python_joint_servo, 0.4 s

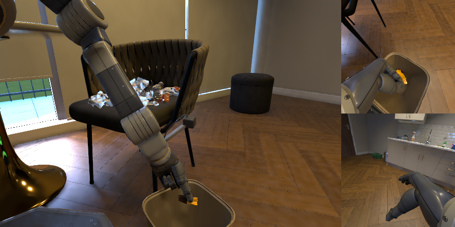R joints -82 45 65 116 -86 -76 67, 468 -192 795, 54 -11 -83, 19 -95 25, 96, tips 15 -12 123, 21 106 124, 4 106 125, -13 107 122, -28 104 102. L joints -9 41 -117 40 -156 38 -9, 423 -46 308, 10 -57 -82, -59 -70 41, 0, tips 17 -36 125, 17 -49 125, 6 -45 63, -10 -43 56, -22 -42 51. Torso joints 345. Camera 135 -367 678, 56 77 -31, 80 -60 -2
right.servo_j([-1.429, 0.785, 1.133, 2.029, -1.502, -1.326, 1.175])
right.gripper.move(0.096)
right.move_thumb(0.015, -0.012, 0.123)
right.move_index(0.021, 0.106, 0.124)
right.move_middle(0.004, 0.106, 0.125)
right.move_ring(-0.013, 0.107, 0.122)
right.move_little(-0.028, 0.104, 0.102)
left.servo_j([-0.165, 0.712, -2.041, 0.699, -2.731, 0.656, -0.162])
left.gripper.move(0.000)
left.move_thumb(0.017, -0.036, 0.125)
left.move_index(0.017, -0.049, 0.125)
left.move_middle(0.006, -0.045, 0.063)
left.move_ring(-0.010, -0.043, 0.056)
left.move_little(-0.022, -0.042, 0.051)
torso.move(0.345)

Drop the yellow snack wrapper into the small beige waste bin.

left.servo_j([-0.212, 0.694, -2.021, 0.635, -2.718, 0.623, -0.164])
left.gripper.move(0.004)
left.move_thumb(0.015, -0.029, 0.124)
left.move_index(0.015, -0.064, 0.125)
left.move_middle(0.006, -0.042, 0.072)
left.move_ring(-0.010, -0.041, 0.064)
left.move_little(-0.021, -0.039, 0.058)
